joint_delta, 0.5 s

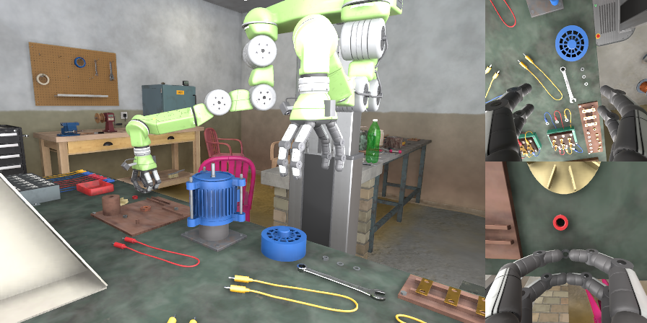R joints 38 -3 75 8 146 99 -163, 418 -480 12, -9 -1 -100, 8 -100 0, 8, tips 18 -12 131, 18 12 131, -18 6 129, -18 -6 129. L joints 9 -14 92 38 60 -151 39, 503 271 227, 1 4 -100, -97 24 0, 106, tips 18 60 147, 18 -61 147, -18 -61 147, -18 61 147. Torso joints 800. Base. Camera 1076 573 356, -75 -64 -18, -65 76 1

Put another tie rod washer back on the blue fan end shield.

R488445676494422670514492t500505497i500492497m500497499r500503499 L605408438630430573400470t500488500i500521495m500521495r500479495 B500500500
